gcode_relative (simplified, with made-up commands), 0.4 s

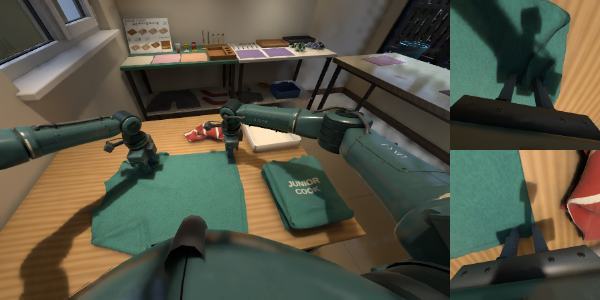R 563 -113 816, 7 0 -100, 99 -7 7, 27. L 536 202 818, 1 -1 -100, 99 -11 1, 36. Base. Head -10 46. Camera 107 -14 1310, 68 -12 -72, -17 -99 0

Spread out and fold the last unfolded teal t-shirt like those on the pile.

T1 G91 G1 X-1.9 Y0.3 Z-0.2 A-0.3 B0.3 C-0.1 S20.2
T2 G91 G1 X3.0 Y-0.4 Z-0.4 A0.1 B0.4 C0.0 S27.4
